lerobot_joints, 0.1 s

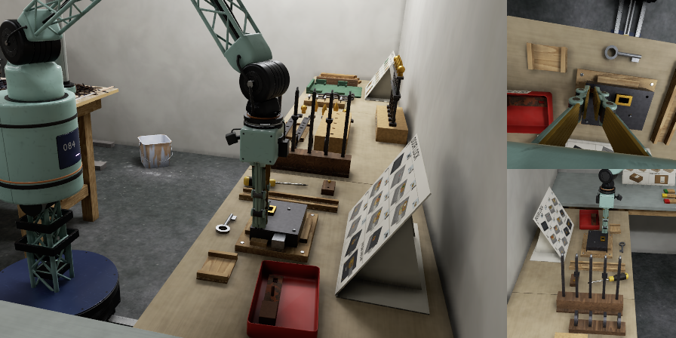R joints 22 56 82 2 41 -24, 880 -327 839, 1 2 -100, 0 100 2, 9. Torso joints 150. Base. Camera 1087 -1349 1362, -20 91 -35, 97 23 4
{"j1.pos": 21.6, "j2.pos": 56.3, "j3.pos": 82.4, "j4.pos": 2.3, "j5.pos": 41.2, "j6.pos": -23.5, "grip.pos": 5, "t1.pos": 150.0, "forward.pos": 0.0, "left.pos": 0.0, "turn_left.pos": 0.0}

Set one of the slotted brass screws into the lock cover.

{"j1.pos": 21.7, "j2.pos": 56.4, "j3.pos": 82.2, "j4.pos": 2.9, "j5.pos": 41.5, "j6.pos": -24.1, "grip.pos": 14, "t1.pos": 150.0, "forward.pos": -0.1, "left.pos": 0.1, "turn_left.pos": 0.0}
